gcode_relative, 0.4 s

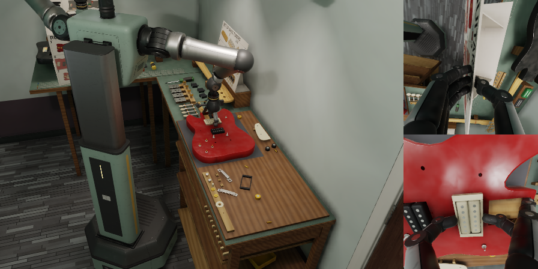R 310 -407 58, 3 0 -100, 81 58 2, 42, tips 0 -32 129, 23 94 136, 0 27 131, -23 87 140. L 434 413 402, 5 5 -100, 72 69 8, 0, tips 0 9 144, 23 -6 146, 0 -6 146, -23 -6 146. Base. Camera -1223 -852 1122, 77 25 -59, 33 -94 2

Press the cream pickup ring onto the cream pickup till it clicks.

T1 G91 G1 X0.3 Y-1.0 Z-2.4 A-0.6 B1.6 C0.1 S43.6
T1 M100 (thumb) 0.0 -4.4 0.9
T1 M100 (middle) 0.0 6.2 1.7
